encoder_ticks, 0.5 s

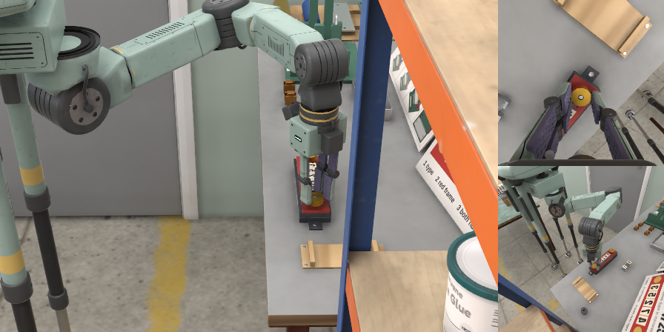R joints -38 97 78 113 79 98 165, 647 -144 838, 0 0 -100, -87 -49 -1, 27. Torso joints 556. Camera 421 -1228 1601, 8 84 -54, 99 -10 -1
1616,3154,2936,3331,2945,3166,3920,27,556

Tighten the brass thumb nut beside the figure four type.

1617,3153,2935,3331,2947,3167,3948,42,556
